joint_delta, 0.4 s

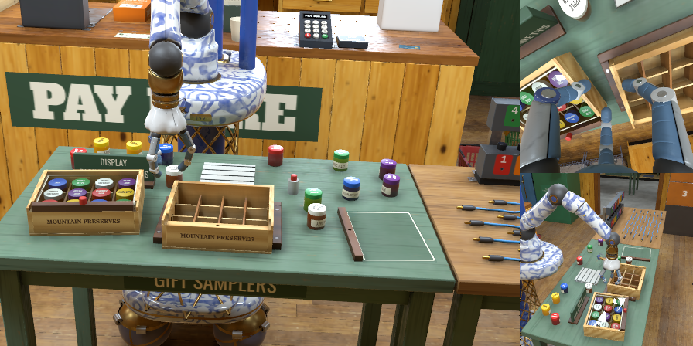R joints 9 42 11 94 -12 45 -30, 561 -9 122, -1 -2 -100, 79 62 -2, 53, tips 0 -34 147, 30 17 147, -30 17 147. Torso joints 591. Base. Camera 1914 210 760, -90 0 -43, -2 100 4

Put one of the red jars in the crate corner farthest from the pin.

R512444411600587451733499t500500500i500500500m501500500 B500500500
